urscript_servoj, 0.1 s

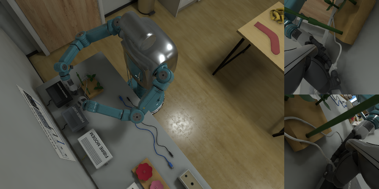R joints 71 31 -55 76 87 -69 -74, 603 -133 842, 32 3 -95, -16 99 -2, 3, tips 20 34 107, 19 59 108, 6 46 63. L joints 71 17 -60 78 72 -58 -56, 605 -5 844, 41 -7 -91, 8 100 -4, 5, tips 19 -32 107, 19 -60 108, 6 -45 63. Torso joints 227. Base. Camera 584 560 2182, -27 -27 -93, -80 60 6
servoj([1.2349, 0.5442, -0.9650, 1.3315, 1.5180, -1.2108, -1.2875]) # right
rq_move(248) # right
set_thumb([0.020, 0.034, 0.107]) # right
set_index([0.019, 0.059, 0.108]) # right
set_middle([0.006, 0.046, 0.063]) # right
servoj([1.2346, 0.3026, -1.0530, 1.3599, 1.2482, -1.0065, -0.9759]) # left
rq_move(242) # left
set_thumb([0.019, -0.032, 0.107]) # left
set_index([0.019, -0.060, 0.108]) # left
set_middle([0.006, -0.045, 0.063]) # left
set_torso([0.227])
set_base([0.000, 0.000, 0.0000])

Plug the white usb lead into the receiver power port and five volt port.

servoj([1.2609, 0.5137, -0.9713, 1.2618, 1.5228, -1.2338, -1.3634]) # right
rq_move(255) # right
set_thumb([0.021, 0.058, 0.091]) # right
set_index([0.023, 0.037, 0.091]) # right
set_middle([0.006, 0.046, 0.062]) # right
servoj([1.2433, 0.2887, -1.0506, 1.3067, 1.2654, -0.9911, -1.0615]) # left
rq_move(255) # left
set_thumb([0.020, -0.055, 0.092]) # left
set_index([0.023, -0.037, 0.090]) # left
